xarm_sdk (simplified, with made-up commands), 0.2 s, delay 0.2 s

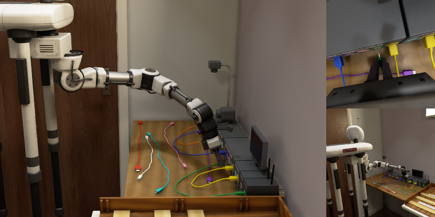R 864 -137 49, 36 0 -93, 1 -100 0, 11. Base. Camera 590 -1668 728, 2 96 -28, 100 -2 1
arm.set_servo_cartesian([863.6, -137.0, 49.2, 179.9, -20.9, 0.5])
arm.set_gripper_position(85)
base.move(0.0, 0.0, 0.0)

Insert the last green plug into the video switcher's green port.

arm.set_servo_cartesian([867.7, -136.8, 51.2, 180.2, -15.0, 0.4])
arm.set_gripper_position(0)
